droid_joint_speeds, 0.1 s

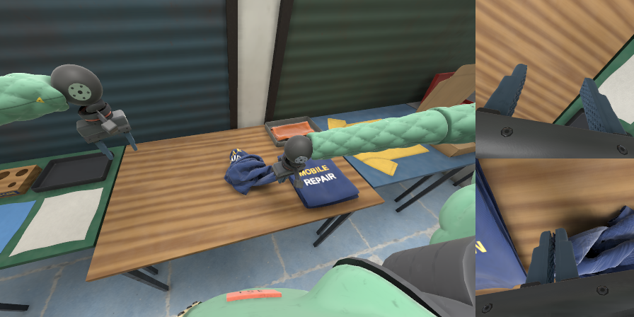R joints 97 70 -121 141 62 -70 70, 503 -300 942, 17 0 -99, -9 100 -2, 4. L joints 100 59 -96 126 -85 89 -92, 614 242 1132, 0 0 -100, -35 94 0, 61. Torso joints 748. Base. Head -14 46. Camera 139 -21 1508, 67 -17 -72, -25 -97 0

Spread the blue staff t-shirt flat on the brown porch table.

[0.17, -0.09, -0.02, 0.02, 0.11, 0.00, 0.08, 1.00, 0.00, 0.05, 0.00, 0.02, -0.01, 0.00, -0.03, 0.45, 0.003, 0.000, 0.000, 0.00, 0.00, 0.00]
